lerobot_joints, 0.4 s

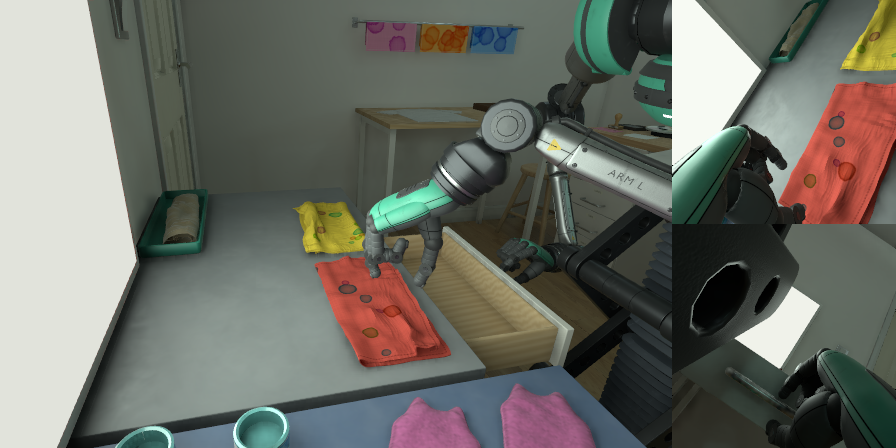R joints -15 46 -67 84 -121 -87 148, 209 -194 658, 87 17 -47, 45 10 89, 14, tips 15 26 124, 15 68 125, 7 43 73, -10 40 65, -22 40 58. L joints 44 21 -44 97 33 -73 12, 543 20 829, -1 1 -100, -83 55 1, 26, tips 15 -18 125, 15 -75 125, 7 -44 74, -10 -40 66, -21 -39 59. Torso joints 237. Base. Camera 731 447 1089, -22 -89 -39, -97 23 2
{"right_j1.pos": -14.6, "right_j2.pos": 45.8, "right_j3.pos": -66.7, "right_j4.pos": 83.6, "right_j5.pos": -120.8, "right_j6.pos": -86.5, "right_j7.pos": 147.8, "right_grip.pos": 15, "right_thumb_x.pos": 15.2, "right_thumb_y.pos": 26.0, "right_thumb_z.pos": 123.9, "right_index_x.pos": 15.5, "right_index_y.pos": 67.7, "right_index_z.pos": 125.2, "right_middle_x.pos": 6.5, "right_middle_y.pos": 43.1, "right_middle_z.pos": 73.3, "right_ring_x.pos": -9.8, "right_ring_y.pos": 40.4, "right_ring_z.pos": 65.1, "right_little_x.pos": -21.5, "right_little_y.pos": 39.5, "right_little_z.pos": 58.2, "left_j1.pos": 43.8, "left_j2.pos": 20.7, "left_j3.pos": -43.7, "left_j4.pos": 96.8, "left_j5.pos": 32.5, "left_j6.pos": -72.9, "left_j7.pos": 12.4, "left_grip.pos": 27, "left_thumb_x.pos": 15.1, "left_thumb_y.pos": -18.2, "left_thumb_z.pos": 124.6, "left_index_x.pos": 14.8, "left_index_y.pos": -75.4, "left_index_z.pos": 125.0, "left_middle_x.pos": 6.5, "left_middle_y.pos": -43.7, "left_middle_z.pos": 74.5, "left_ring_x.pos": -9.7, "left_ring_y.pos": -39.9, "left_ring_z.pos": 65.9, "left_little_x.pos": -21.3, "left_little_y.pos": -38.7, "left_little_z.pos": 59.4, "t1.pos": 237.4, "forward.pos": 0.0, "left.pos": 0.0, "turn_left.pos": 0.0}

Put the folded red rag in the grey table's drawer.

{"right_j1.pos": -15.8, "right_j2.pos": 47.3, "right_j3.pos": -66.8, "right_j4.pos": 85.0, "right_j5.pos": -120.8, "right_j6.pos": -87.5, "right_j7.pos": 147.5, "right_grip.pos": 19, "right_thumb_x.pos": 15.2, "right_thumb_y.pos": 22.0, "right_thumb_z.pos": 124.0, "right_index_x.pos": 15.5, "right_index_y.pos": 71.6, "right_index_z.pos": 125.2, "right_middle_x.pos": 6.5, "right_middle_y.pos": 43.6, "right_middle_z.pos": 74.1, "right_ring_x.pos": -9.8, "right_ring_y.pos": 40.4, "right_ring_z.pos": 65.9, "right_little_x.pos": -21.5, "right_little_y.pos": 39.5, "right_little_z.pos": 59.1, "left_j1.pos": 43.8, "left_j2.pos": 20.7, "left_j3.pos": -43.7, "left_j4.pos": 96.8, "left_j5.pos": 32.5, "left_j6.pos": -72.9, "left_j7.pos": 12.4, "left_grip.pos": 28, "left_thumb_x.pos": 14.3, "left_thumb_y.pos": -18.7, "left_thumb_z.pos": 124.6, "left_index_x.pos": 14.7, "left_index_y.pos": -75.7, "left_index_z.pos": 125.8, "left_middle_x.pos": 6.5, "left_middle_y.pos": -43.7, "left_middle_z.pos": 74.6, "left_ring_x.pos": -9.8, "left_ring_y.pos": -40.1, "left_ring_z.pos": 65.2, "left_little_x.pos": -21.0, "left_little_y.pos": -38.7, "left_little_z.pos": 59.5, "t1.pos": 237.4, "forward.pos": 0.0, "left.pos": 0.1, "turn_left.pos": 0.0}
